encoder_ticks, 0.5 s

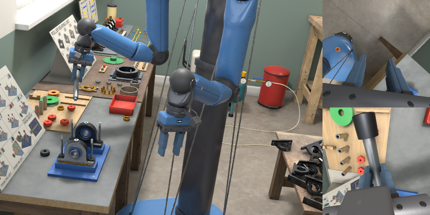R joints 27 -14 130 -6 -108 96, 323 -364 185, 8 -15 -98, -81 56 -16, 19. L joints 10 -4 120 0 -108 -119, 420 276 179, 13 2 -99, 94 -32 12, 40. Torso joints 781. Base. Camera 1267 1032 832, -66 -63 -41, -72 69 9
2357,1892,3530,1981,818,3137,19,2165,2005,3414,2050,814,693,40,781,0,0,2048

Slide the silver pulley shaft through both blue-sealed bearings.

2118,1673,3525,1916,1093,3490,0,2165,2006,3412,2050,815,693,40,782,0,0,2048
